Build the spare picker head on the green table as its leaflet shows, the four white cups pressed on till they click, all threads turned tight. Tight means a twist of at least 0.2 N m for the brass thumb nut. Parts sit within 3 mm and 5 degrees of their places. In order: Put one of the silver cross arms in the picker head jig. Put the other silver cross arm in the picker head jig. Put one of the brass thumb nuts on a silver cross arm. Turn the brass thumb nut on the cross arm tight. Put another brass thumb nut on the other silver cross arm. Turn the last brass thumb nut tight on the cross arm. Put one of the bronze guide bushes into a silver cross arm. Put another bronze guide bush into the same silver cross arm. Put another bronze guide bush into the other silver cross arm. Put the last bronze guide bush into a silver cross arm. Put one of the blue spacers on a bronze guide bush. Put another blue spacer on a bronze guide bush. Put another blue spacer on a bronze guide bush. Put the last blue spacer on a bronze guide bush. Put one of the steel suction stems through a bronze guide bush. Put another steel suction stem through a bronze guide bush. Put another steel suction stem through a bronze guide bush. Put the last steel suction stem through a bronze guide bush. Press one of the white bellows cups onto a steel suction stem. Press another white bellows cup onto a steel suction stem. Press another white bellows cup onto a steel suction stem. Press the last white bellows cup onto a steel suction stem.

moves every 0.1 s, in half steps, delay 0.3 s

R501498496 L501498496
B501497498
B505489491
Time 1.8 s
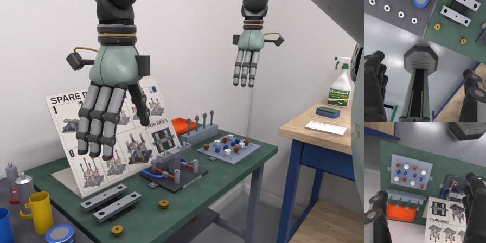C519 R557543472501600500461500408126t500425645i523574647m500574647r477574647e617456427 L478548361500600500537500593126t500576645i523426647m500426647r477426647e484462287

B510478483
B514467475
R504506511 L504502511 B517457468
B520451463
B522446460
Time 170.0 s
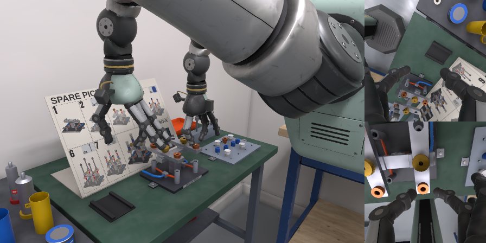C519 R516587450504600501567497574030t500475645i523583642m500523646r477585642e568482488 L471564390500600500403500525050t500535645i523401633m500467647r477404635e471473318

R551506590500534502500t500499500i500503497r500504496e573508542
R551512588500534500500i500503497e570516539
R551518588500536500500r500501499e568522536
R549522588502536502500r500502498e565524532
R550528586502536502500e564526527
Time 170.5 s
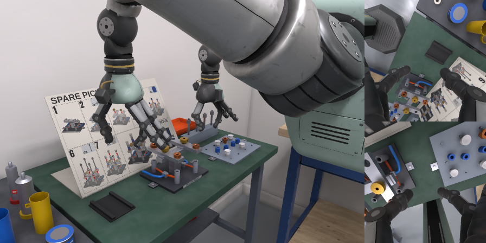C519 R528584471502600500586498551041t500470645i523599632m500529646r477602630e587481501 L472564390500600500403500525050t500535645i523401633m500467647r477404635e471473318

R550532584502536502500i500504496r500504496
R547538581502534500500r500504496
R541542570500532500500
R531544555502528502500
R521538535502520502500
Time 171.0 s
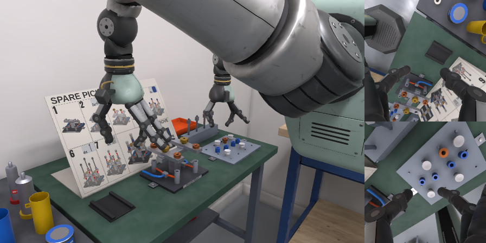C519 R541591495501600500598500519041t500470645i523600631m500529646r477599633e606488509 L472564390500600500403500525050t500535645i523401633m500467647r477404635e471473318

R511528517502512500500
R504514503502506500500
R500504498
hold
hold
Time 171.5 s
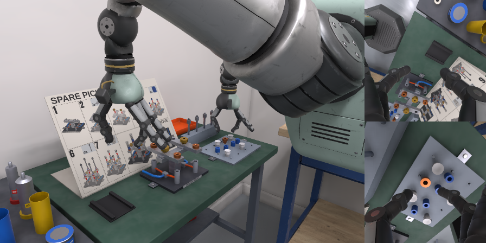C519 R548602508500600500600500497042t500470645i523600631m500529646r477599633e614496512 L472564390500600500403500525050t500535645i523401633m500467647r477404635e471473318

hold
hold
hold
R501498496
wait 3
R502514500t500504500i500503498m500497500
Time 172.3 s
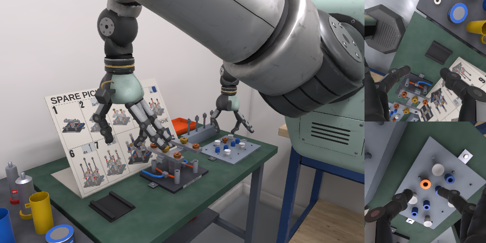C519 R548603509500600500600500495042t500470645i523600631m500529646r477599633e614496512 L472564390500600500403500525050t500535645i523401633m500467647r477404635e471473318

R504530501t500507500m500493500
R504536501t500510500m500490500e494538507
R502534500t500511500m500489500e498544508
R502520500t500503499i500499500m500496499r500503497
Rt500506498i500496504m500491497r500501499
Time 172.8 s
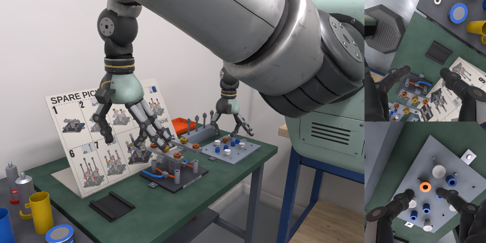C519 R549607509500600500600500496033t500474645i523602630m500525647r477599633e613498513 L472564390500600500403500525050t500535645i523401633m500467647r477404635e471473318

Rt500502500i500501499m500498500r500504496
Rt500501500i500501499
Rt500503499i500499500m500495499r500504497
R500496498t500506498i500497502m500489496r500499500
R500486498t500507497i500496503m500488495r500496503
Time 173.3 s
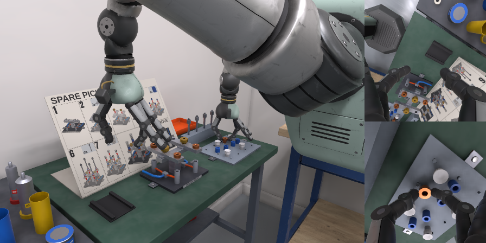C519 R549611509500600500600500495019t500480645i523601631m500517646r477598634e613503514 L472564390500600500403500525050t500535645i523401633m500467647r477404635e470473318

R500470498t500508498i500495503m500488496r500494505
R497454493500492500500i500497502m500489496r500493505
R489442485500484500500i500499501r500493505
R471436472500474498500i500501499r500494504e473462490
R450432457500468500500i500501499r500494504e449448481
